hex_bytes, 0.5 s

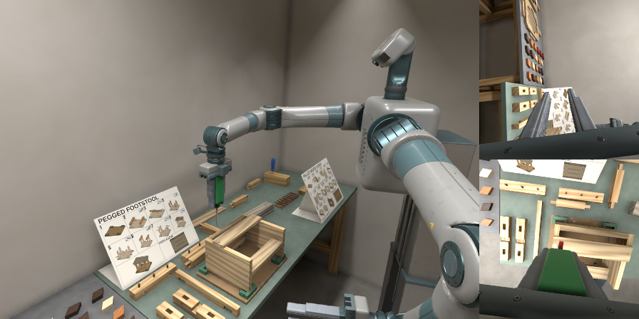R -84 478 948, -1 100 0, 61 0 79, 42. L 133 563 516, -96 11 27, -11 -99 3, 34. Base. Camera 823, 0 31 95, 100 -1 0

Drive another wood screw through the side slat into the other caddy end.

8CF86075B800800800C0E7FC802802800800800BB0800800800
